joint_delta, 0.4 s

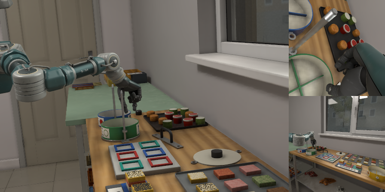R joints 115 119 -109 114 77 -63 -10, 337 -524 949, -5 -16 -99, 100 7 -6, 23, tips 15 21 125, 15 73 126, 7 44 74, -10 40 66, -22 39 60. Torso joints 682. Base. Camera -722 -1538 1272, 74 65 -18, 65 -76 -7

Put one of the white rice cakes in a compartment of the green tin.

R481329460353437556622508t500495500i499506500m500500499r500500500l500500500 B500500500
